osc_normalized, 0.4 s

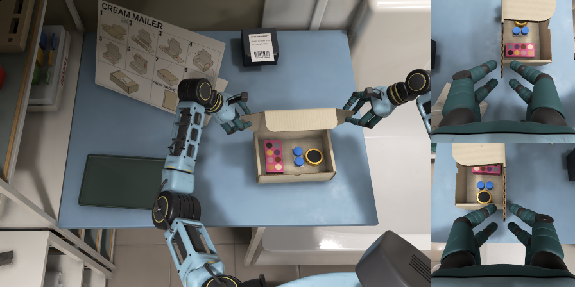R 617 -155 1029, 2 58 -81, 100 4 5, 19, tips 18 -18 131, 19 17 131, -19 16 131, -19 -18 131. L 604 168 1028, 6 -58 -81, -100 -4 -5, 19, tips 18 18 131, 19 -17 131, -19 -17 131, -19 19 131. Base. Camera 12 248 2159, 41 0 -91, -1 -100 0

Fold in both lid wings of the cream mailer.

[0.007, 0.061, -0.080, 0.000, -0.010, 0.001, 0.90, 0.000, 0.030, 0.000, 0.000, -0.035, 0.000, 0.000, -0.041, 0.000, 0.000, 0.030, 0.000, 0.012, -0.059, -0.083, -0.001, -0.009, -0.001, 0.89, 0.000, -0.030, 0.000, 0.000, 0.035, 0.000, 0.000, 0.035, 0.000, 0.000, -0.027, 0.000, 0.000, 0.000, 0.000]
